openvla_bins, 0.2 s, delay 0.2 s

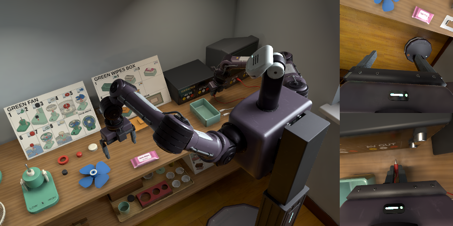R 270 -123 1906, -13 49 86, 87 -36 34, 10. L -192 136 1205, 6 74 67, 78 -45 43, 110. Base. Camera 1254, -5 -74 -67

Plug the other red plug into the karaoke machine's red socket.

123 122 134 123 130 124 0 128 128 128 128 128 128 255 128 128 128
